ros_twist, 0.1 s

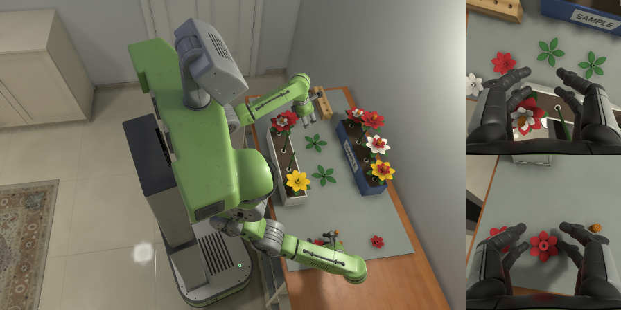R 396 -289 39, 6 62 -78, 99 -11 -1, 52, tips 18 -35 146, 18 34 146, -18 34 146, -18 -34 146. L 566 183 215, 34 -1 -94, -4 -100 0, 40, tips 18 28 147, 18 -28 147, -18 -28 147, -18 28 147. Base. Camera -101 -500 1314, 22 48 -85, 92 -39 2

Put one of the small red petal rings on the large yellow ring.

right_twist: {linear: {x: 0.001, y: 0.002, z: -0.008}, angular: {x: 0.00, y: 0.00, z: 0.00}}
right_gripper: {position: 0.037}
right_thumb: {thumb_x: 0.000, thumb_y: 0.055, thumb_z: -0.003}
right_index: {index_x: 0.000, index_y: -0.059, index_z: -0.002}
right_middle: {middle_x: 0.000, middle_y: -0.054, middle_z: -0.003}
right_ring: {ring_x: 0.000, ring_y: 0.057, ring_z: -0.002}
left_twist: {linear: {x: 0.000, y: 0.000, z: 0.000}, angular: {x: 0.00, y: 0.00, z: 0.00}}
left_gripper: {position: 0.039}
left_thumb: {thumb_x: 0.000, thumb_y: 0.000, thumb_z: 0.000}
left_index: {index_x: 0.000, index_y: 0.000, index_z: 0.000}
left_middle: {middle_x: 0.000, middle_y: 0.000, middle_z: 0.000}
left_ring: {ring_x: 0.000, ring_y: 0.000, ring_z: 0.000}
cmd_vel: {linear: {x: 0.000, y: 0.000}, angular: {z: 0.00}}
